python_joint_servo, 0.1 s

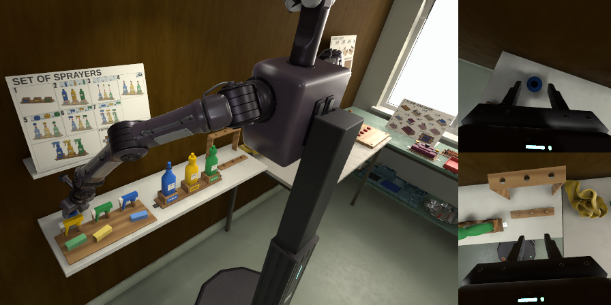R joints 103 71 -124 121 -62 -15 137, 413 -298 1053, 18 0 -98, -1 -100 0, 40. L joints 57 49 -114 44 -9 2 117, 573 528 839, 50 13 -86, 25 -97 0, 55. Torso joints 918. Base. Camera -351 731 1691, 55 -65 -53, -70 -70 13
right.servo_j([1.802, 1.234, -2.157, 2.106, -1.085, -0.256, 2.387])
right.gripper.move(0.040)
left.servo_j([0.986, 0.849, -1.985, 0.775, -0.164, 0.031, 2.037])
left.gripper.move(0.055)
torso.move(0.918)
base.move(0.000, 0.000, 0.000)

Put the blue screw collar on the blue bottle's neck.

left.servo_j([0.934, 0.760, -1.969, 0.627, -0.153, 0.078, 2.048])
